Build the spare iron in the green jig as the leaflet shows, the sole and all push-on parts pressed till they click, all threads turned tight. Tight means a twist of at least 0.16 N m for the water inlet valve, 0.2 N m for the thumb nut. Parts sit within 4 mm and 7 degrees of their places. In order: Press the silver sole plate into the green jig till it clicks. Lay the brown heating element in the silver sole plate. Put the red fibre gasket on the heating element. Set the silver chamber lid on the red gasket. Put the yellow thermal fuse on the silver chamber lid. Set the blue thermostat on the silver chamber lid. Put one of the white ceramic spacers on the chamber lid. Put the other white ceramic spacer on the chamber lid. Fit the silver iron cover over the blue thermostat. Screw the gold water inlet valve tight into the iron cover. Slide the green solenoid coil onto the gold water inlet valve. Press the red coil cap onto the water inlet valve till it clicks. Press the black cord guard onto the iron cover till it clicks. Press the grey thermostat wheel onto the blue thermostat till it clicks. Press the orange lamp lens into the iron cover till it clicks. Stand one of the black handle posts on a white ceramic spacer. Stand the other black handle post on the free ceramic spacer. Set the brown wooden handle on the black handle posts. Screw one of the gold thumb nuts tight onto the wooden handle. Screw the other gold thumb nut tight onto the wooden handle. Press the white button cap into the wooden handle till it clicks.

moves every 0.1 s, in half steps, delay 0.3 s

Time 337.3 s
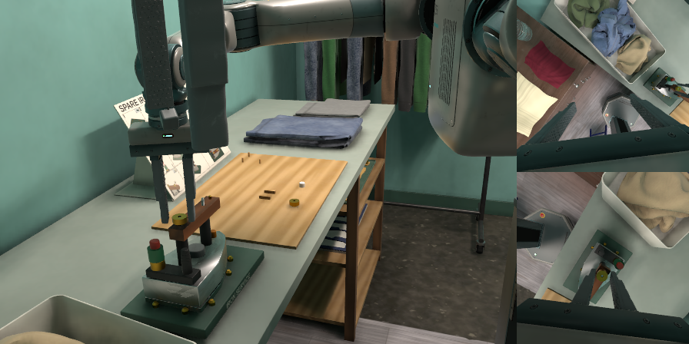C521 R461598455500600500404500474035e489522535 L484526349500600500459500591128e545492301

R502496501500354500500
R502496501500354500500e499488496
R501498502500354500500
R503498503500354500500
R503498503500356500500
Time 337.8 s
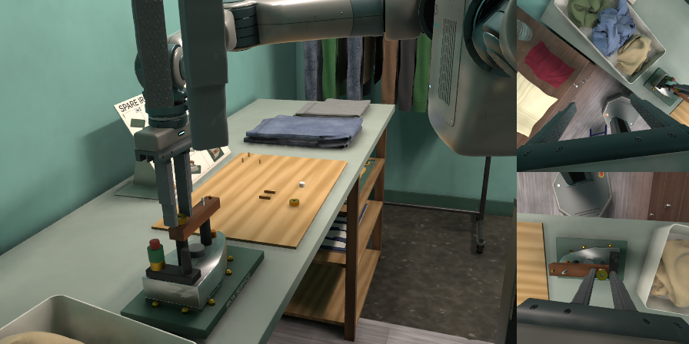C521 R461598454500600500474500403035e489521535 L484526349500600500459500591128e545492301

R503498503500356500500
R501498502500362500487
R502498501500400500500
R502498501499452502500
R501498502499526502495
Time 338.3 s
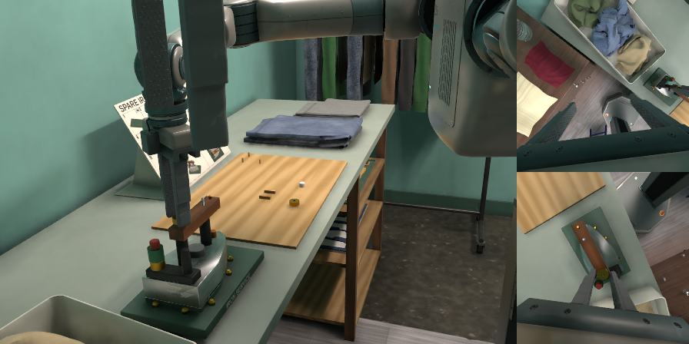C521 R461598455500600500570500429032e489520535 L484526349500600500459500591128e545493301

R501498502500584500500
R501498502500624500500
R501498502500640500500
R502498501500644500500
R502498501500646500500
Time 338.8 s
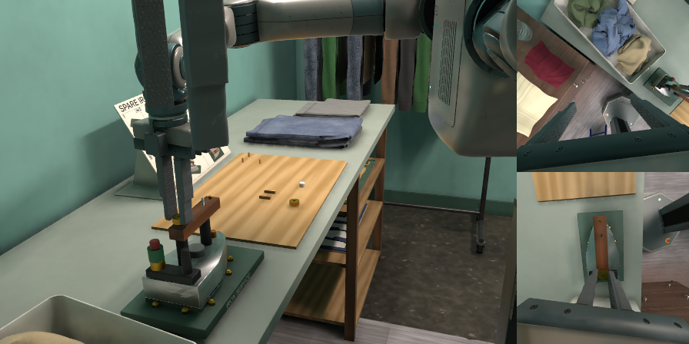C521 R461598455500600500573500432025e489520535 L484526349500600500459500591128e545492301

R502498501500646500500
R502498499500646500500
R502498499500646500500
R502498499500646500500
R502498499499646502500
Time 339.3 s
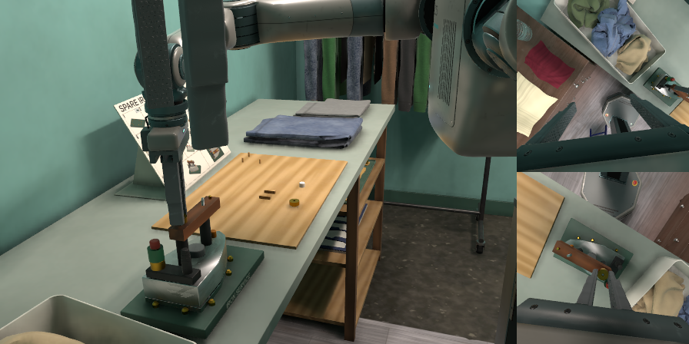C521 R461598455500600500479500402025e489521535 L484526349500600500459500591128e545493301

R503498497499646502500e501502498
R501498496498644501500
R501498496498644501500
R501498496498646501500
R499500496498646501500
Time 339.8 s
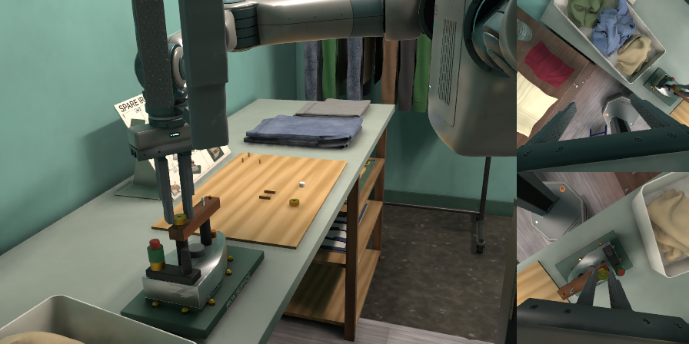C521 R461598455500600501405501470025e489522535 L484526349500600500459500591128e545492301

R499500496498646501500
R499500496499646502500
R497500495499646502500e501504498
R497500497499646502500
R497500497499646502500
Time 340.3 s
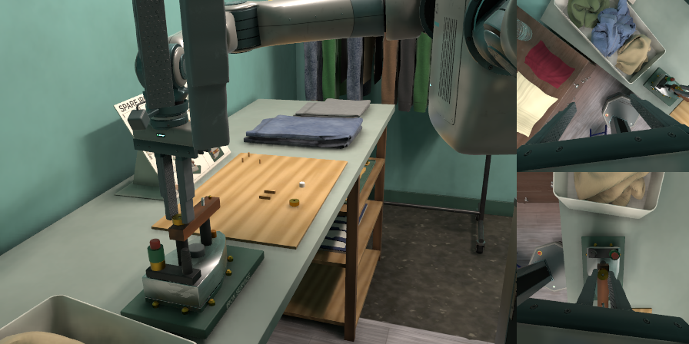C521 R462598455501600500419500559025e489523535 L484526349500600500459500591128e546492301

R497500497499646502500
R496500499499646502500
R496500499499646502500
R496500499499646502500
R496500499499646502500
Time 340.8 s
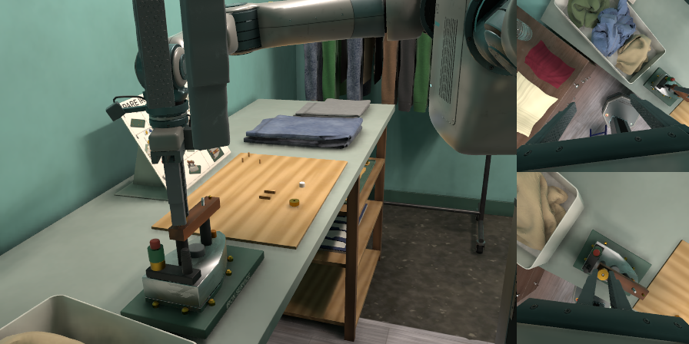C521 R462598455501600500520499598025e489525535 L484526349500600500459500591128e545492301

R498500501501646502500
R498500501501638502500
R498500501501600502500
hold
R499500502499520502500
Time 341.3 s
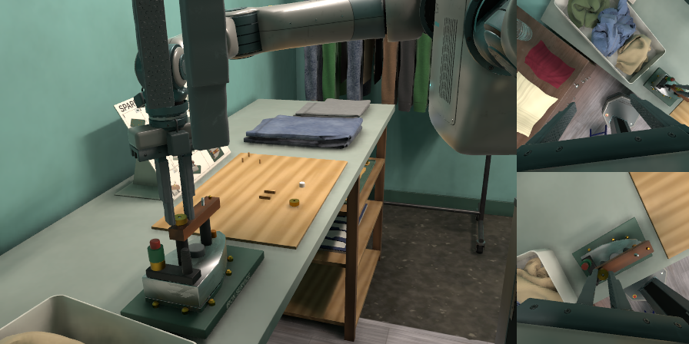C521 R461598455501600500595500532025e489527535 L484526349500600500459500591128e545492301

hold
hold
hold
R501498502500500500500
hold
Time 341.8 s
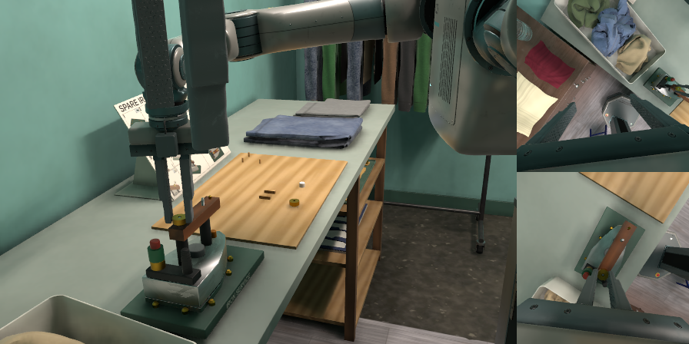C521 R461598455500600500600500498024e489527535 L484526349500600500459500591128e545492301

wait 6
R501498502500500500510
R499498502499494502500
R499498502499454502500
R502500501499410502500
R504498501500374500500
R504498501500360500500
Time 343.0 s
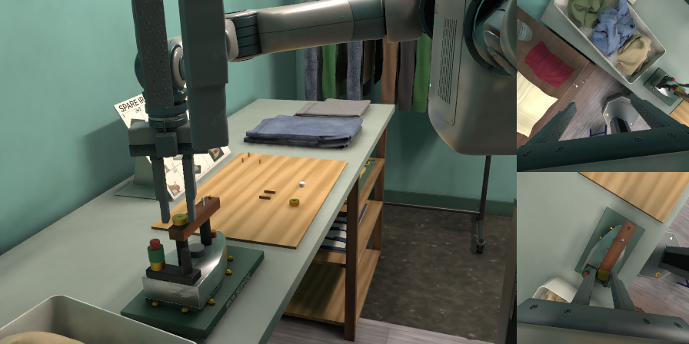C521 R461598455500600500600500500034e489527535 L484526349500600500459500591128e545492301

R501498502500356500500
R501498502500354500500
R503498503500354500500
R504498501500354500500
R504498501500354500500
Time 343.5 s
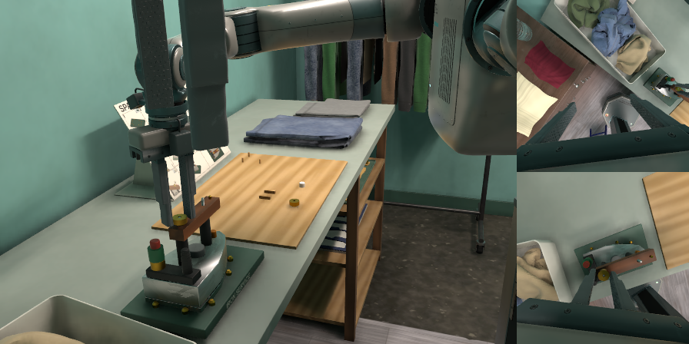C521 R461598455500600500563500578034e489526535 L484526349500600500459500591128e546492301

R502498501500354500500
R501498502500354500500
R501498502498354499500
R501498502498356499500
R503498503498356499500
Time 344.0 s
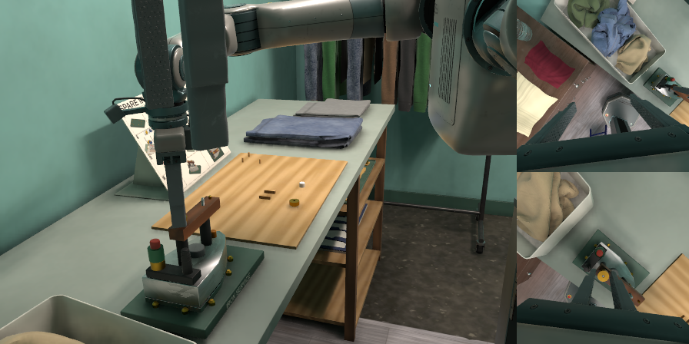C521 R461598455500600500474500596034e489524535 L484526349500600500459500591128e546492301

R504498501499354502500
R504498501499354502500
R502498501499354502500
R501498502500354500500
R501498502500354500500
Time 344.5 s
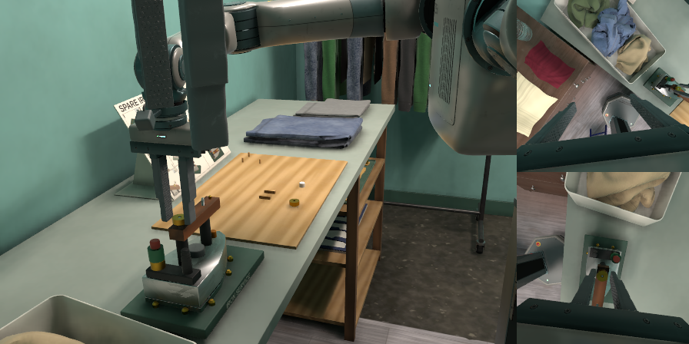C521 R461598455500600500401500516034e489523535 L484526349500600500459500591128e546492301

R503498503500354500500
R504498501500354500500
R504498501500354500500
R502498501500356500500
R501498502500356500500
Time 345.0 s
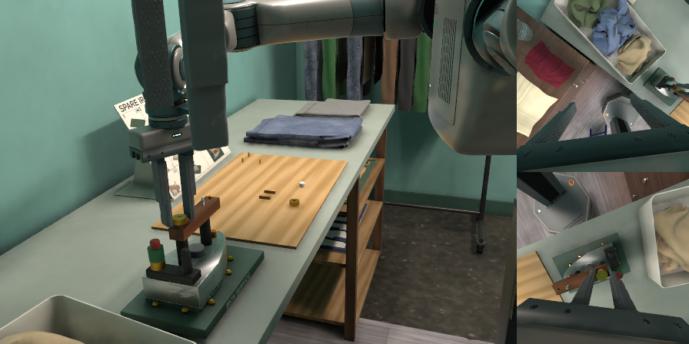C521 R461598455500600500437500422034e489522535 L484526349500600500459500591128e546492301

R501498502499354502500
R501498502499354502500
R501498502499354502500
R501498502500362500487
R502498501500400500500
